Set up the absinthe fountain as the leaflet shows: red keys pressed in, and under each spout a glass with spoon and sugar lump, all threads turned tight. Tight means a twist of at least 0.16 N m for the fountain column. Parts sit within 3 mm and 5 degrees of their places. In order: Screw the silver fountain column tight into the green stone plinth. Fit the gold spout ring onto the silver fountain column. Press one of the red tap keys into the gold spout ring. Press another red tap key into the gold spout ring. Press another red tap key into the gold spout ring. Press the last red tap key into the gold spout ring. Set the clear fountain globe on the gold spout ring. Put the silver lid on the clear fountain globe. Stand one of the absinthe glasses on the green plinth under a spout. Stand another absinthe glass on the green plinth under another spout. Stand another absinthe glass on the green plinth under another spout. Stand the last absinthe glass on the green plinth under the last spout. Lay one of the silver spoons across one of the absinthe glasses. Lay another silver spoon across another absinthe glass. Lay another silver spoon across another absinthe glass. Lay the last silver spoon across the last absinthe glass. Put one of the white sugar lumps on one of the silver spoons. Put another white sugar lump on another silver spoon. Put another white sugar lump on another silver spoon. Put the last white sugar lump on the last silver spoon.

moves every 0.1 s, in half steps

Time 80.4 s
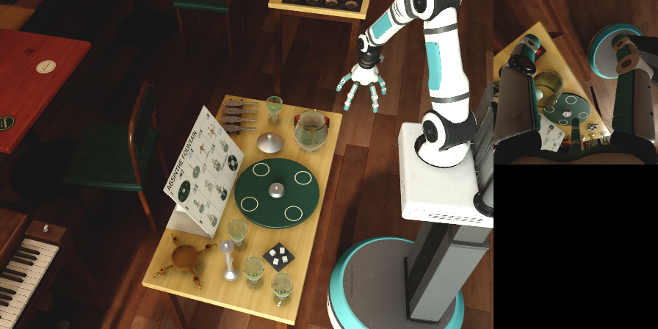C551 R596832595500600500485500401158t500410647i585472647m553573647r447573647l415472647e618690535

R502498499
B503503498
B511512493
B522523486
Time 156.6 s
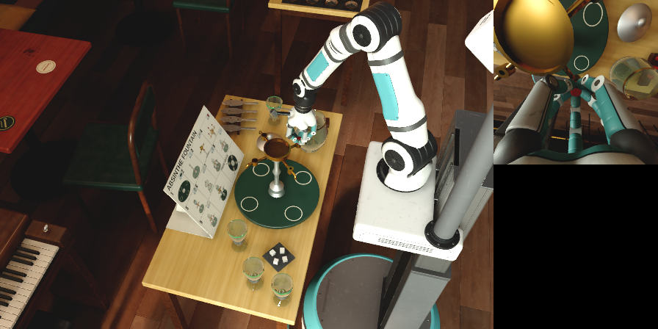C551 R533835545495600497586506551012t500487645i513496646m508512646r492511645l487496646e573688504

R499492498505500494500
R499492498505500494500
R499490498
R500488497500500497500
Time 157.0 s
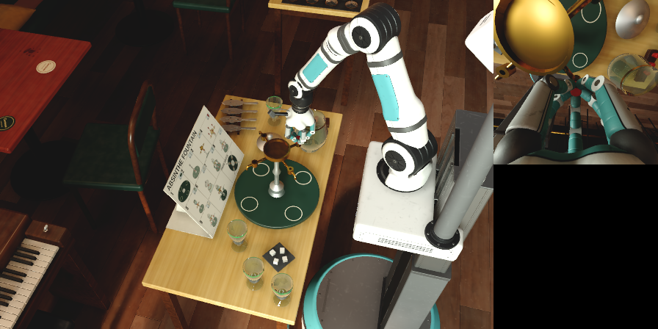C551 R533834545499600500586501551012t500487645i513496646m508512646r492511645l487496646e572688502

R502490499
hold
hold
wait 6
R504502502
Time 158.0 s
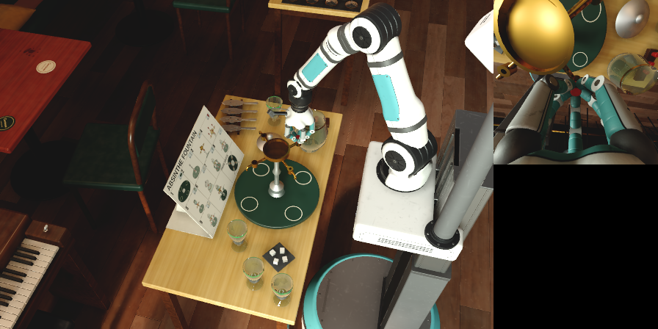C551 R533833545500600500586500551012t500486645i513496646m508512646r491511645l487496646e572687502

R504506502
hold
R503500500
hold
hold
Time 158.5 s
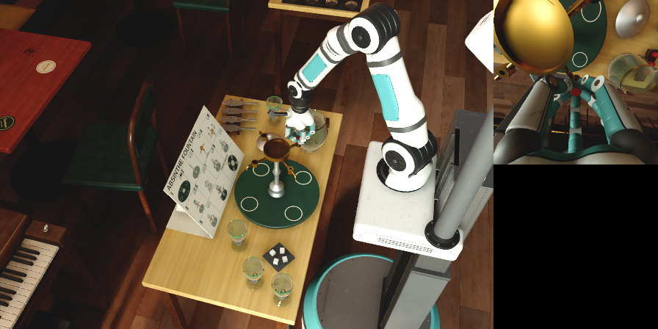C551 R533834545500600500586500551012t500486645i514496646m508512646r491512646l487496646e572688502

Rt500515491i479507486m487482486r513483487l522507485
Rt500505497i492502496m495493496r505494496l508503496
Rt500499500i501500500m500501500r500501500l499500500
hold
Rm500500499r500500499
Rt500500499i500500499m500500499r500500499l500500499
Rt500497499i502499499m502502499r499502499l498499499
Rt500494500i505498500m503504500r497504500l494498500
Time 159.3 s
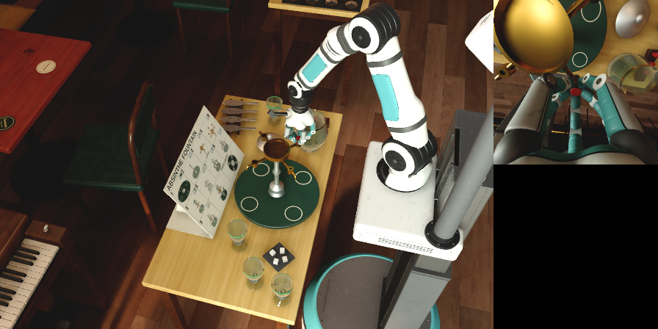C551 R533834545500600500586500551019t500483645i516495646m510515646r490514645l484495646e572688502

Rt500494501i506498500m503504500r497505501l493498500
Rt500496501i504499501m502503501r498503501l495499500
hold
hold
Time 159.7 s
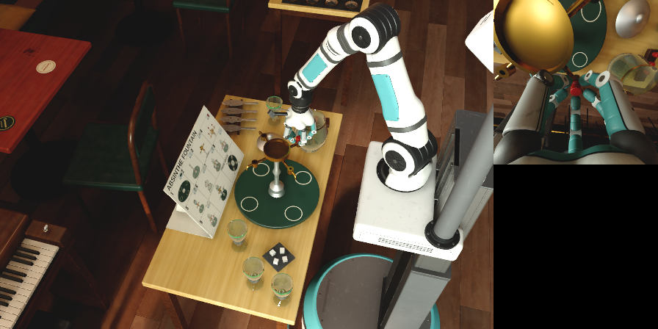C551 R533834545500600500586500551027t500478646i521493647m513518646r487517646l479493646e572688502

R501478502500498500500l501500500
R502458509t500502499i496501498m498497498r502497499l503501499
R503454523500494500500t500501500i499500500m500499500r500500501l500500501
R504466542500490500500t500502500i497501499m498497499r501498499l502500499
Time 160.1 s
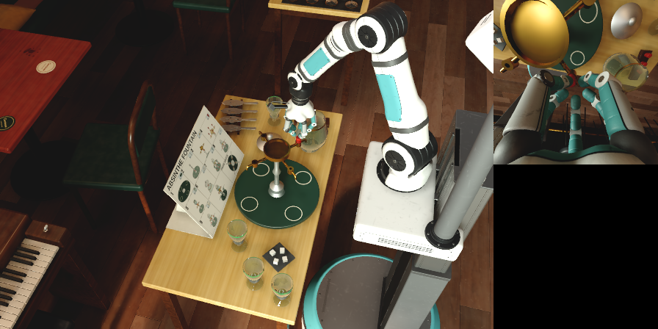C551 R533827549500600500584500555025t500479646i519494646m512517646r488517646l480494646e575686500

R502492569499486498500t500504498i493502497m496494497r504495497l506502497
R501518587499482498500t500499500i501500500m501501500r499501500l500500501
R502536602497478500500t500498501m502502501l498499501
R504542608499478498500
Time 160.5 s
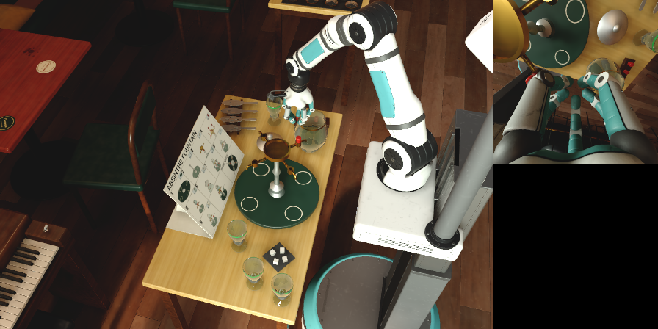C551 R533830566501600498576501564023t500479646i518494645m511515645r489516645l481494646e572692511

R507546608500478500500t500499501
R506546606500476500500
R506546606502476499500
R506548606503476500500
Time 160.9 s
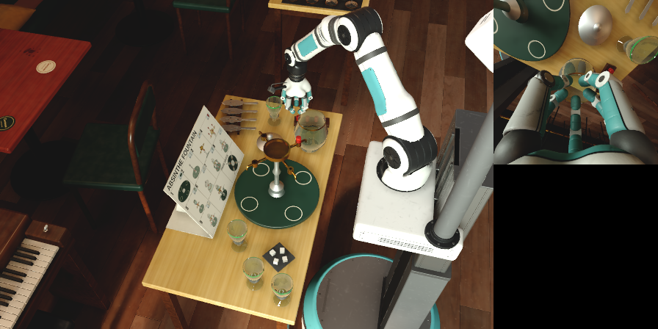C551 R534842593502600498562501578027t500478647i520494646m513517646r487517646l479493646e569707528

R508550605501476502500
R509552604501476502500
R513560599504476502500
R515568592504476502500
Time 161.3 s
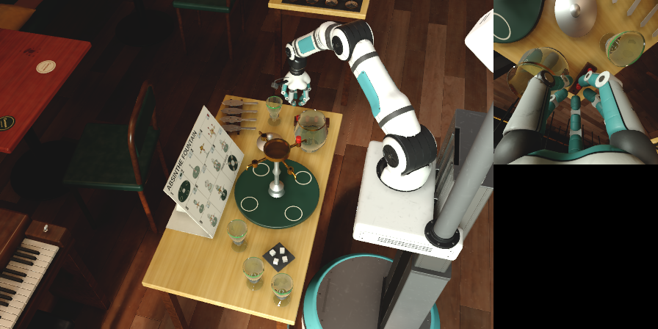C551 R536855616501600498546501589027t500478647i520494646m513517646r487517646l479493646e569727542

R517580578504476502500
R519590561502480503500
R516592538502486503500
R513584517504490502500
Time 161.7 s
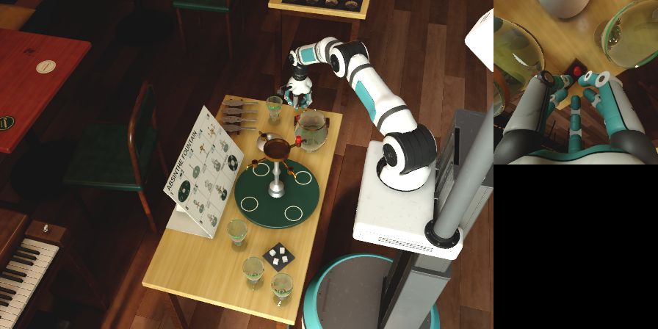C551 R540875628500600499534501594027t500478647i520494646m513517646r487517646l479493646e570751551

R506564505
R503544500503498500500
R502522499
hold
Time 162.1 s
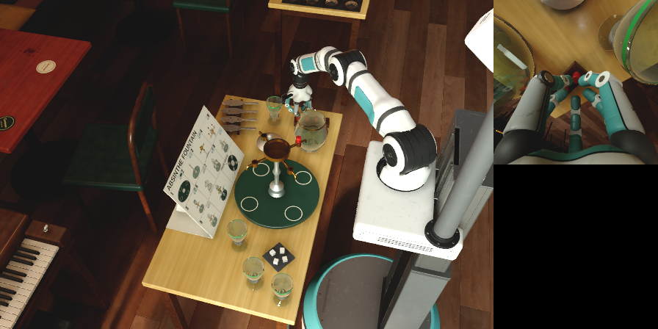C551 R541884629500600500532500595027t500478647i520494646m513517646r487517646l479493646e570761552

hold
hold
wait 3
R499496496
hold
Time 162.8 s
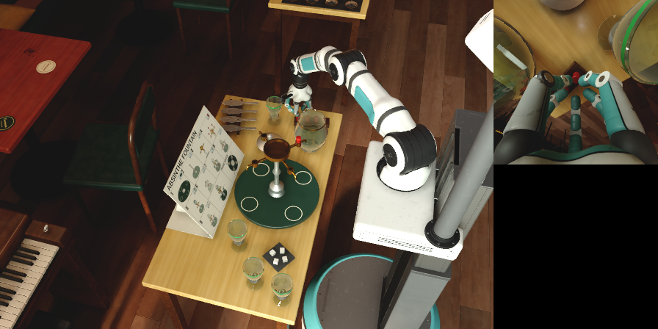C551 R540883629500600500532500595027t500478647i520494646m513517646r487517646l479493646e570761552

hold
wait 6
R502518499
R501540502
R501546502
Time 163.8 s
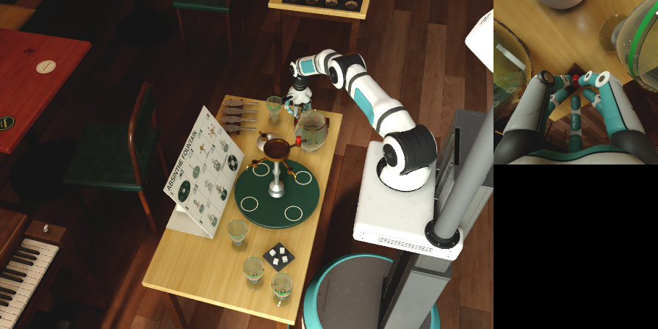C551 R540888629500600500532500595027t500478647i520494646m513517646r487517646l479493646e570766552

R500536500
R500520497
hold
R502496499
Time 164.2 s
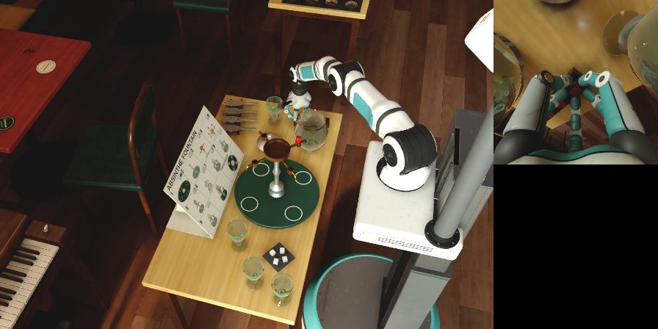C551 R540893629500600500532500595027t500478647i520494646m513517646r487517646l479493646e570772551

hold
Rt500502500i499500500m499499500r501499500l501501500
Rt500505500i496501500m497497500r503497500l504502500
Rt500505500
Rt500505500m497496500r503496500l504501500
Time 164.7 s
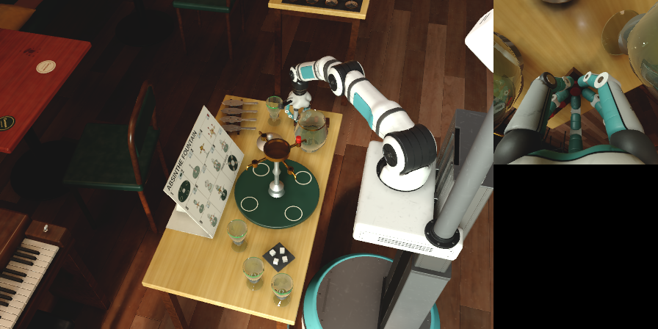C551 R540893629500600500532500595021t500482647i518494646m511515646r489516646l482494647e570771551

Rt500505500i496501500m497496500r502496500l505501500
Rt500505500i496501500m497496500r502496500l505501500
Rt500500499m500500499r500499500l505501500
Rt500502499i499500500m499498499r501499499l501500499
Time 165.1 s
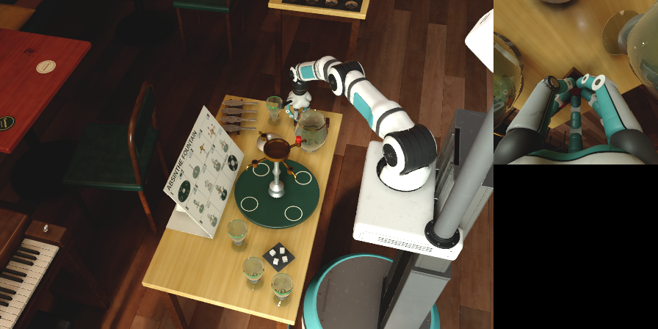C551 R540893629500600500532500595016t500485648i515495647m509513647r490513647l485495647e570771551

Rt500508496i492503496m494491495r506492495l509503495
Rt500514493i484505490m489484490r511485489l516506489
Rt500518490i479507485m486480485r514480485l522507485
Rm486481485
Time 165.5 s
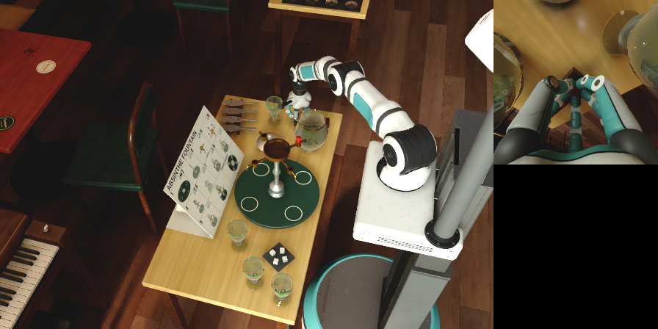C551 R540893629500600500532500595013t500486647i513496646m509512647r491512646l486496646e570771551

hold
Rt500516490i481506487r513482486
hold
R502494499
R502478499
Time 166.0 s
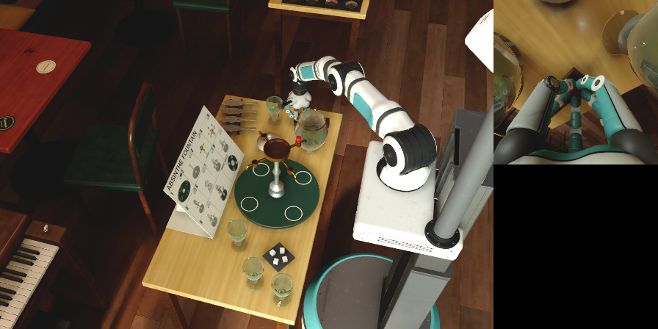C551 R540893629500600500532500595012t500487647i513496646m508512646r491512646l486496646e570771551

R500460497
R500448497
R501442494500502500500
R500432493500504500500
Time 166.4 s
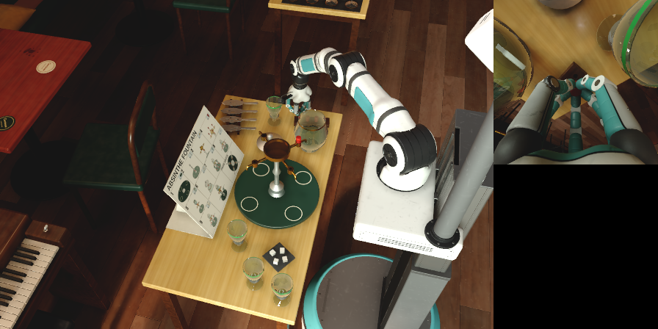C551 R540885629500600500533500595012t500487647i513496646m508512646r491512646l486496646e570760551

R496424488500506500500
R488414474497506500500
R479408456497504500500
R464414434500502500500
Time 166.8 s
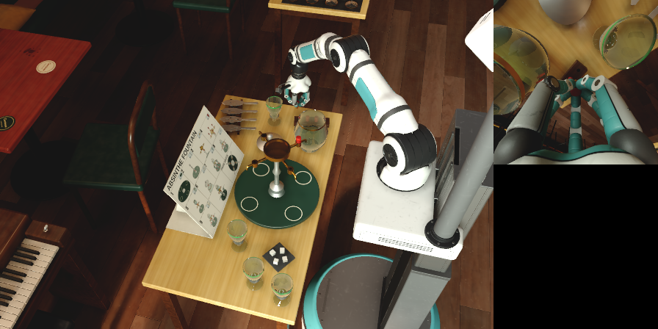C551 R537865624500600500537500593012t500487647i513496646m508512646r491512646l486496646e569742548

R455424416
R451432407
R450436405499498498500
R451438404
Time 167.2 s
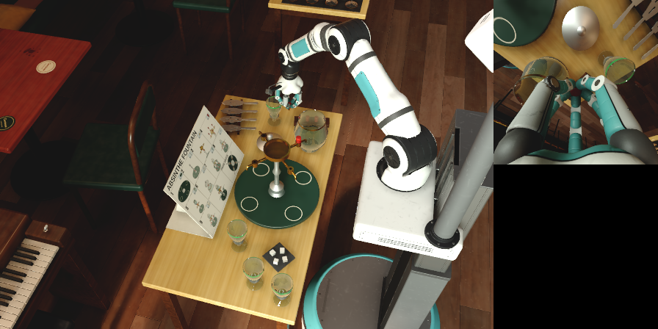C551 R527850604500600501536499593012t500487647i513496646m508512646r491512646l486496646e564721536

R451436404498498501500l520507486
R453436403498496501500
R453438403
R451440404
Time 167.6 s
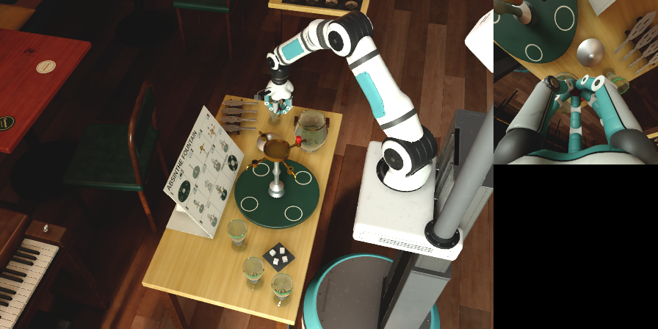C551 R516837583500600501534499594012t500487646i513496646m508512646r491512646l486496646e562706522

R453440403498498501500
R455442406
R460450412499498498500
R467474427
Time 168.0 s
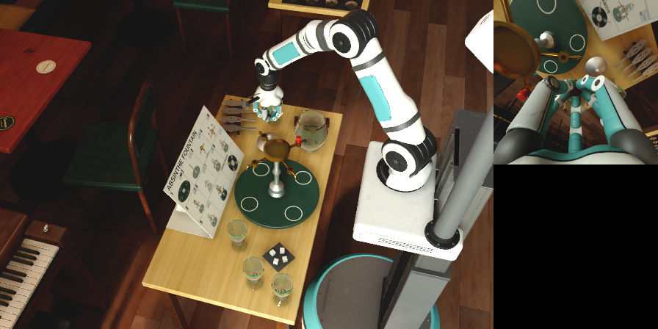C551 R507826565500600501533500594012t500487646i513496646m508512646r491512646l486496646e562696508

R475498444
R484520467
R495530486
R502522496
